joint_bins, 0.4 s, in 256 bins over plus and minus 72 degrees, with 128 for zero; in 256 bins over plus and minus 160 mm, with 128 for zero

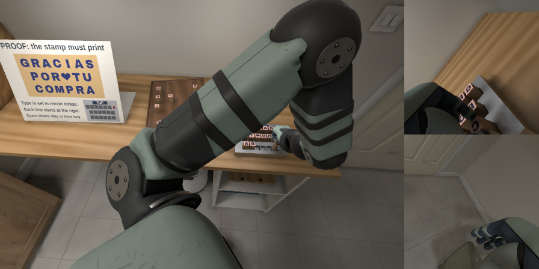R joints 170 65 38 136 82 1 -10, 398 -340 203, 0 0 -100, 94 -35 0, 81, tips 13 -10 103, 18 89 104, 3 90 105, -11 90 102. L joints 133 -6 25 114 54 -4 64, 488 204 57, 4 6 -100, -57 -82 -7, 4, tips 13 -28 104, 13 -53 105, 5 -37 53, -9 -36 47. Torso joints 717. Base. Head 58 54. Camera 92 61 581, 31 49 -81, 85 -53 0

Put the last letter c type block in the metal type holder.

128 128 128 128 128 128 128 255 128 128 128 128 128 128 128 128 128 128 128 128 126 128 127 127 128 129 129 0 128 128 128 128 128 128 128 128 128 128 128 128 128 128 128 128 128 128
